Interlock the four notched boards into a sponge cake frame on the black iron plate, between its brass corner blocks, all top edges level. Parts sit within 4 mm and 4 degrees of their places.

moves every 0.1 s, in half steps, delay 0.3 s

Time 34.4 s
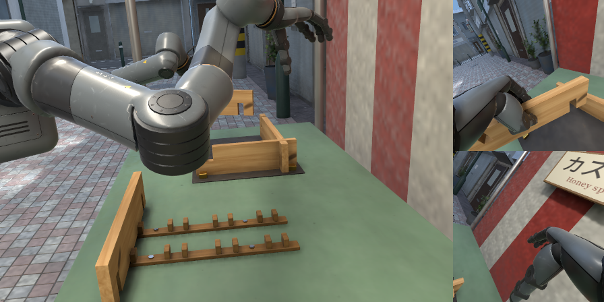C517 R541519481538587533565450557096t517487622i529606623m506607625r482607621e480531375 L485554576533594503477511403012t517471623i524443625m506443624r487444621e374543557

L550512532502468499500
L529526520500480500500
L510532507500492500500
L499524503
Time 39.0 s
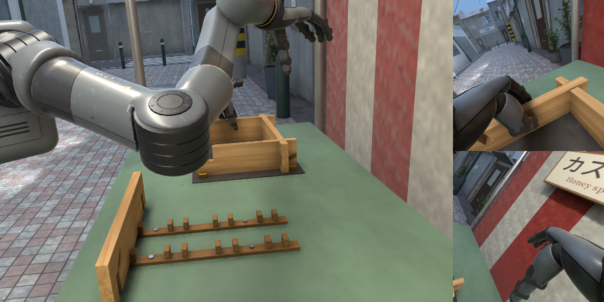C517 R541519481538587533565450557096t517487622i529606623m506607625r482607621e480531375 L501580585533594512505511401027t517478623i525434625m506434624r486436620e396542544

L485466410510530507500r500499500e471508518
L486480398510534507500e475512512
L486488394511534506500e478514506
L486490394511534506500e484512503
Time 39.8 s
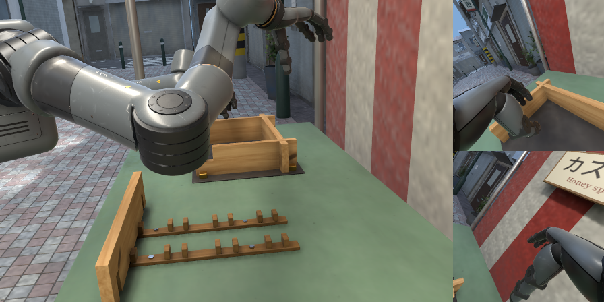C517 R541519481538587533565450557096t517487622i529606623m506607625r482607621e480531375 L496562555532594513468523408047t517485623i526422624m506422624r485422621e387544550

L486488394510534507500e511496495
L486488394510534507500e514492496
L485488397510534507500
L485490397510532507500
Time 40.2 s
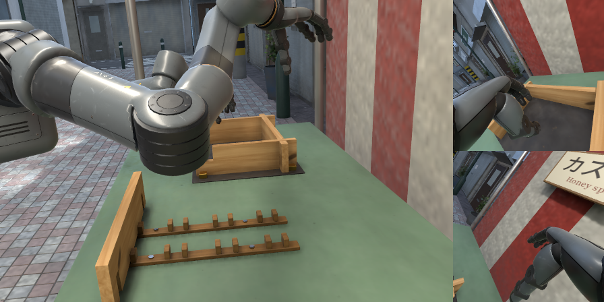C517 R541519481538587533565450557096t517487622i529606623m506607625r482607621e480531375 L493560532532594513445529422047t517485623i526422624m506422624r485422621e386545549

L485490397511532506500
L485498401511532506500e526492484
L487508411509530505500e522492485
L492520440506522504500
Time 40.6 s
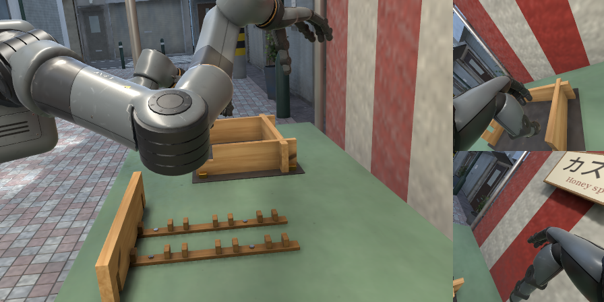C517 R540519481538586533565450557096t517487622i529606623m506607625r482607621e480531375 L490558509530594513426532440047t517485623i526422624m506422624r485422621e390544547

L495526469503512503500
L498518490
hold
hold
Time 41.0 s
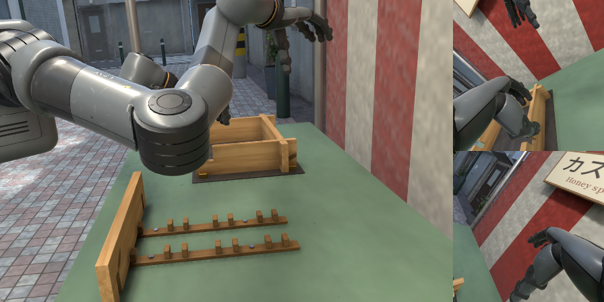C517 R541519481538586533565450557096t517487622i529606623m506607625r482607621e480531375 L487559491530594514415533460047t517485623i526422624m506422624r485422621e395543543

hold
B497500497
B487500488
B474501476
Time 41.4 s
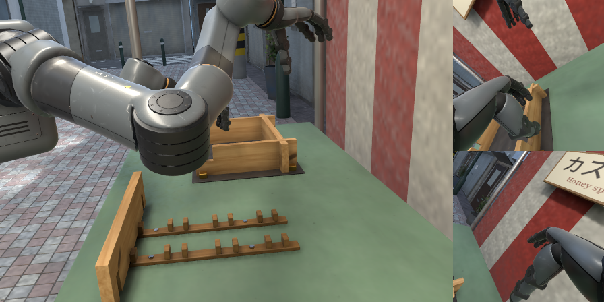C517 R541519481538586533565450557096t517487622i529606623m506607625r482607621e480531375 L487562490530595514414533461047t517485623i526422624m506422624r485422621e395543543

R493494490 L494496492 B461501463
R491492486 L492494488 B450502455
B443503449
L497498497500502500500 B439503446
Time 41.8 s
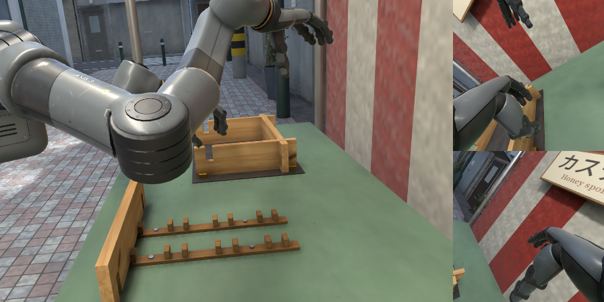C517 R537520469539587531568450554096t517487622i529606623m506607625r482607621e474531368 L484562480530595512412532465047t517485623i526422624m506422624r485422621e394543539

R498498501 B439503447
B442503450
B449502455
B458502465
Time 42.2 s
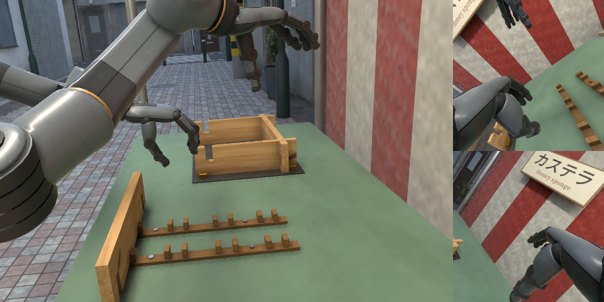C517 R519519427544587525575450543096t517487622i529606623m506607625r482607621e442531339 L468562445531595507407532480047t517485623i526422624m506422624r485422621e390543519

L504502505 B470501475
R506504508 B483500487
L506504508
R508504507
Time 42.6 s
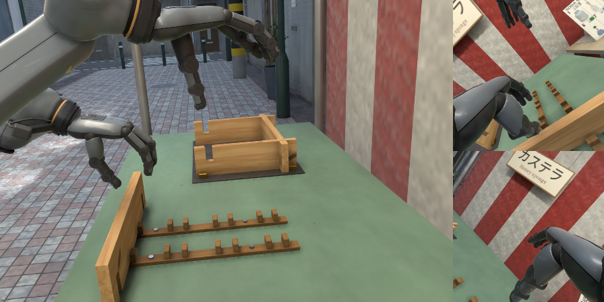C517 R498519394547586519580449533096t517487622i529606623m506607625r482607621e410531316 L450561420533595503406533492047t517485623i526422624m506422624r485422621e382543503

hold
L499498498
hold
hold
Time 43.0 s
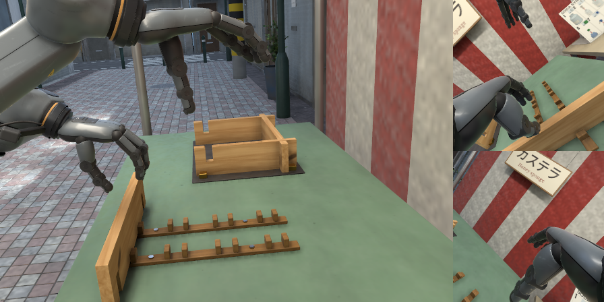C517 R497519393547587518580450532096t517487622i529606623m506607625r482607621e404531313 L449562419532595502406532493047t517485623i526422624m506422624r485422621e380543500

hold
hold
L497516497t500495500i500504500m500505500r500505500
L494530492
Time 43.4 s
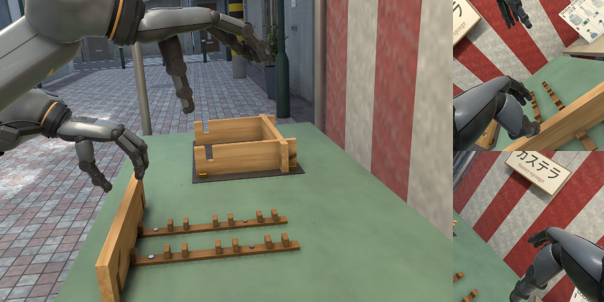C517 R496519393547586518580450532096t517487622i529606623m506607625r482607621e404531313 L449561418532595502406532493047t517485623i526422624m506422624r485422621e380543500

L493536490t500495500i500504500m500505500r500506500
L494538492t500496500i500504500m500505500r501506500
L496544495t500497500i500504500m500505500r501506500
R501500502 L498546501t500497500i500504500m500505500r501506500
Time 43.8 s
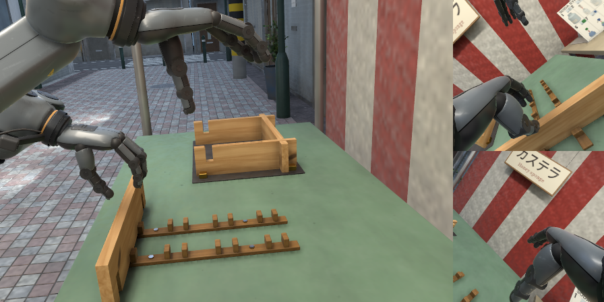C517 R496519392547586518580450532096t517487622i529606623m506607625r482607621e404531313 L448566417532595502406532493039t517481623i526425624m506426624r485426621e380545500

L499544503t500497500i500504500m500505500r501506500e491508504
L499538503t500497500i500504500m500505500r501506500e494506505
R498500501 L500528500t500496500i500504500m500505500r501506500
L500518500t500496500i500504500m500505500r501506499
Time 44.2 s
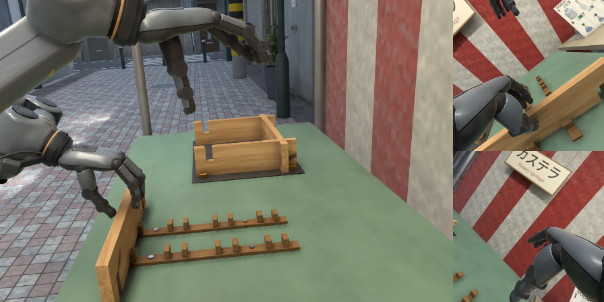C517 R497519393547586518580450532096t517487622i529606623m506607625r482607621e404531313 L448575417532595502406532493030t517477623i526430624m506432624r486434621e377548499

Lt500496500i500504500m500505500r501506499
Lt500501500i500504500m500505500r500501499
Li500504500m500505500
Li500504500m500501500
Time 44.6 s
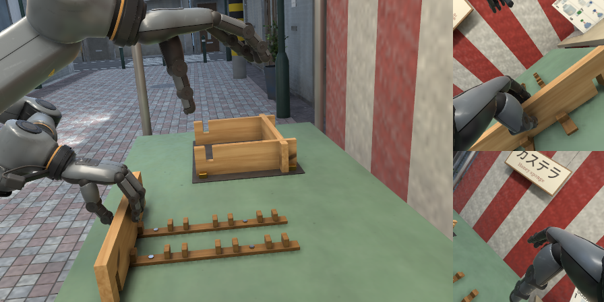C517 R497519393547587518580450532096t517487622i529606623m506607625r482607621e404531313 L448580417532595502406532493020t517474623i525435624m506439624r486440621e376550499

Li500504500m500499500
Li500504500
Li500504500r500499500
Lt500498500i500501500m500501500
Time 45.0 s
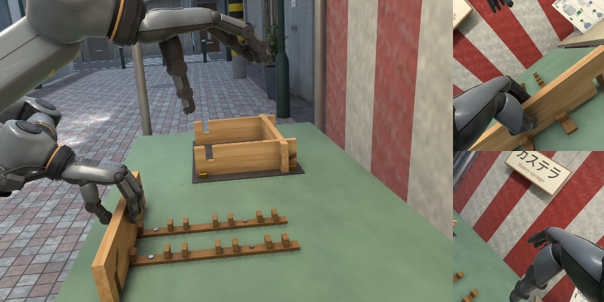C517 R497519393547586518580450532096t517487622i529606623m506607625r482607621e404531313 L447580417532595502406532493018t517475624i525440624m506442625r486440621e376550499

Lt501485497i500506498m500505498r500501500
Lt503472491i499513494m500508496r500503499
Lt504464485i498519491m500511495r500504499
L498500501r500504499
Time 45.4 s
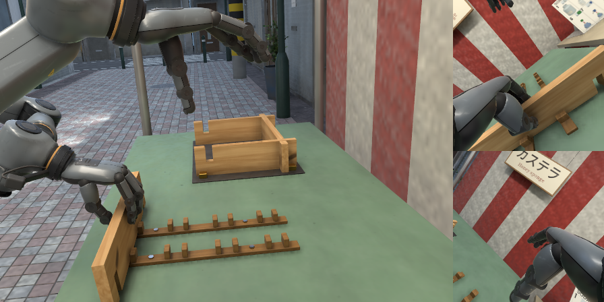C517 R497519393547586518580450532096t517487622i529606623m506607625r482607621e404531313 L447580417532595502406532493017t517475624i524442625m506441625r486440621e376550499

Li498520491m500511495
L500500500r500504499
hold
hold
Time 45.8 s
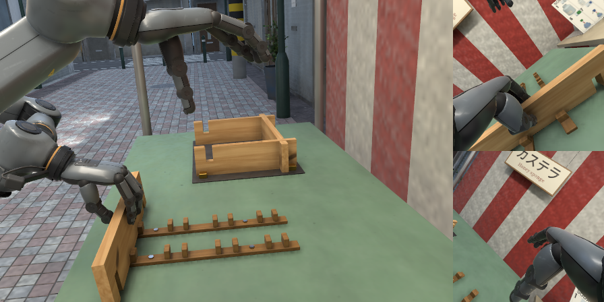C517 R497519393547586518580450532096t517487622i529606623m506607625r482607621e404531313 L447581417532595502406532493012t517471623i524443624m506442624r486441621e376550499

L500480500
L502456504
L507436519
L510428541500500500500e503470534
L518442571501502502500e489468553
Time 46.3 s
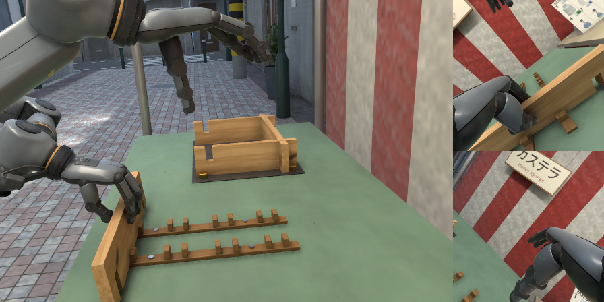C517 R497519393547586518580450532096t517487622i529606623m506607625r482607621e404531313 L447579417532595502405532493012t517471623i524443624m506442624r486441621e376549499

L523462593e472474568
L526478605499500503500e462478570
L527484606500500504500e460476565
L526486605e457476560
